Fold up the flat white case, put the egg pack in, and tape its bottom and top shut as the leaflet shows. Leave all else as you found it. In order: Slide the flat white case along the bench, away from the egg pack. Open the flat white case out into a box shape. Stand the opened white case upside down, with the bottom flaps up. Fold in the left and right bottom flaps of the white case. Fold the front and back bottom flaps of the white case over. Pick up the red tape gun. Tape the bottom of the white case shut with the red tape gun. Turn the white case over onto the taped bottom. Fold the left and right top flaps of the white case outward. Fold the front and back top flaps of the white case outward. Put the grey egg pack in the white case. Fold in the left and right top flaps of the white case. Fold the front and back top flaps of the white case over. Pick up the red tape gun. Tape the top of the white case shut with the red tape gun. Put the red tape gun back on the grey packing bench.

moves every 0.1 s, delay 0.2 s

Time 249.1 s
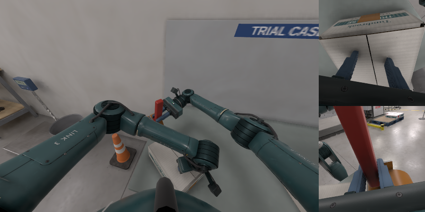C538 R498589341419526448443487581022e577567303 L533622301495597524402500478053e466555310

R502500498
L499504500
hold
L499505500
hold
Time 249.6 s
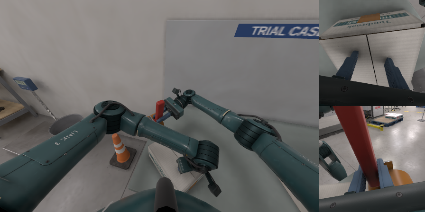C538 R498588340419526448443485581022e578568302 L533623301495597524402500478053e466556310

hold
R501498498
R501494498
R502490499
R502485499
R501482499
R501480498
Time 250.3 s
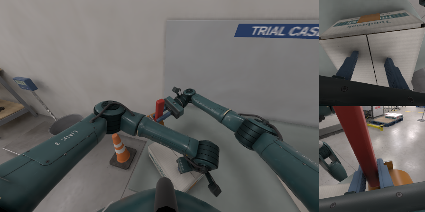C538 R498586340419527448443485581022e579566303 L533623301495597524402500478053e466556310

R502480498
R502481499
R502482499
R502484498
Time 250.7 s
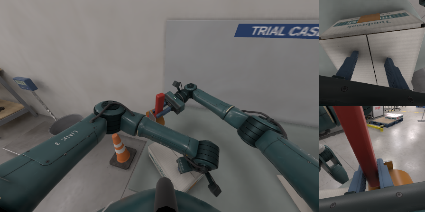C538 R498578340419527448443486581022e580563303 L533623301495597524402500478053e466556310

R502487498498500500500
R503491496e508496499
R505495493
R506499493
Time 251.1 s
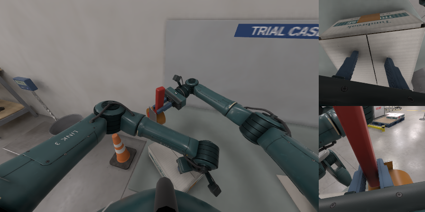C538 R499572339419526447443490581022e582561304 L533623301495597524402500478053e466556310

R506503493
R505504494
R503503496
R502501498
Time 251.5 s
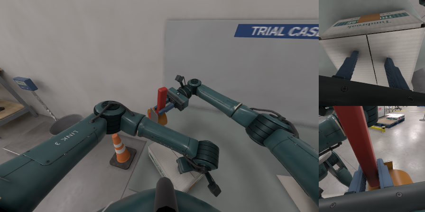C538 R501573336419526447443489581022e587563302 L533623301495597524402500478053e466556310

hold
hold
hold
R500501500
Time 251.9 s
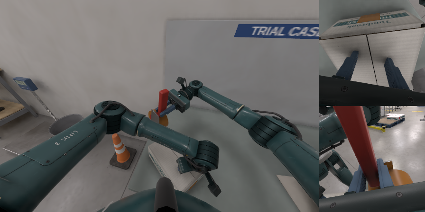C538 R502573335419526447443489581022e588563301 L533623301495597524402500478053e466556310

R500503500
hold
L500505500
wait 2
R505502494501500501500
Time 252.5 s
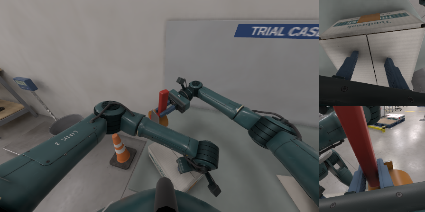C538 R502574335419526447443489581022e587563301 L533623301495597524402500478053e466556310

R510502487502500501500
R515502481503500501500
R517502477504500502500
R520502473505500503500
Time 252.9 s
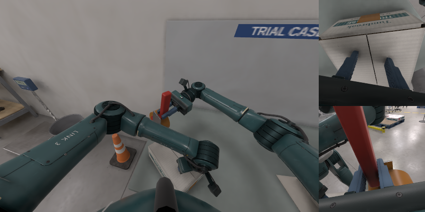C538 R505574330419526448443486581022e594565298 L533623301495597524402500478053e466556310

R521503471506500504500e533504477 L499504501500500500506
R519503474506499504500 L496495501501503500500
R515503480505499503500 L493486502501507499500
R509503489503500501500 L489485504502512499500
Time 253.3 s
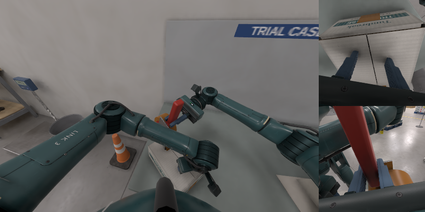C538 R513574319417525450445475579022e607567289 L532622301495597524402500480059e465555311

R503503495501500500500 L487493505503516499500
L486499505503517499500
L485499505504518499500
L485499504504518500500
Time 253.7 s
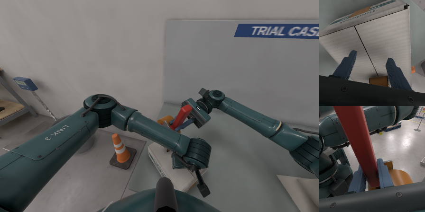C538 R515574316417525451445472579022e610568286 L527618303502596529400502501059e457550313

L485499504503518500500
L485499504503517499500
L485499504504517499500
L485500504504518499500
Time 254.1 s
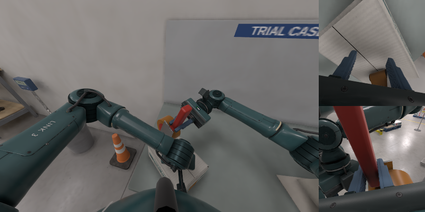C538 R515574316417525451445472579022e610568286 L521618305512594532404502528059e447546314

L485500504503518499500
L486500504503517500500
L486502502503515500500
L487510498502510499500
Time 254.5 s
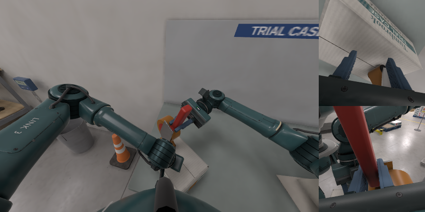C538 R515574316417525451445472579022e610568286 L514618306521592533415501553059e437543314

L489517496
L494514496500501500500
hold
hold
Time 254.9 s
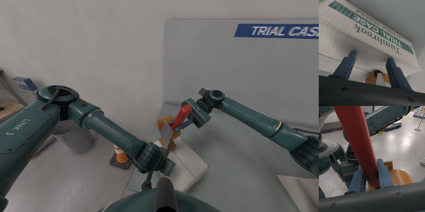C538 R515574316417525451445472579022e610568286 L510622305525591533420501560059e431545313

hold
L499503500
L499505500
L499506499
L499507499
hold
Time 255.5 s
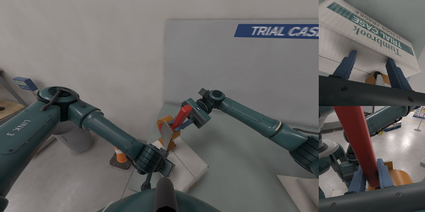C538 R515574316417525451445471579022e610568286 L510622305526591533420500560059e431545313

hold
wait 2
R511505485505500503500
R522507470511500507500
R529510460513500509500
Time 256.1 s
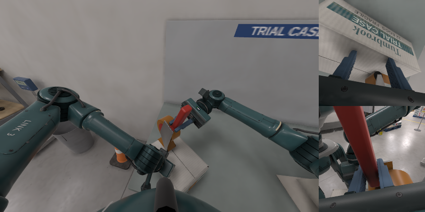C538 R517574313416524452446467577022e612568283 L510622305526591533420501561059e431545313

R531512458514499509500
R531515457514499508500
R531517457513499508500
R530519457513499508500e526478451
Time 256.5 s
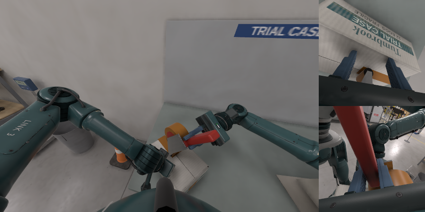C538 R529578296412521457454442567022e627569263 L510622305526591533420500561059e431545313

R530520458512499508500
R529522459512499507500
R528524460512499507500
R527525460512499507500
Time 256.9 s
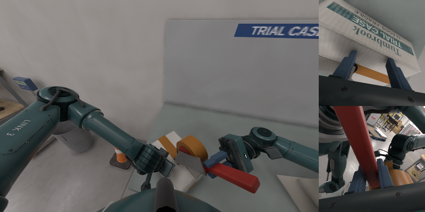C538 R542586279409515462465421551022e636558242 L510622305526591533420500561059e431545313

R527526462511499507500
R524523467509499505500
R521520471507499504500
R517515476504499502500 L499508500
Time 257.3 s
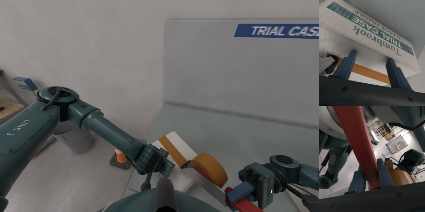C538 R551594265407510464477409534022e638548235 L510622305526591534420500561059e431545313

R514510481501499500500
R512507484499500499500
R511506485499500498500
R510503486499499498500
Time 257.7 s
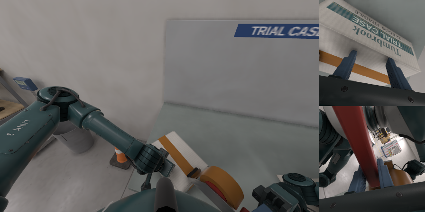C538 R558600255407507465484404524022e639541232 L510622306526591533420500561059e431545313

R508500489498499498500
R505500492
R504504494 L499507499
R502508497
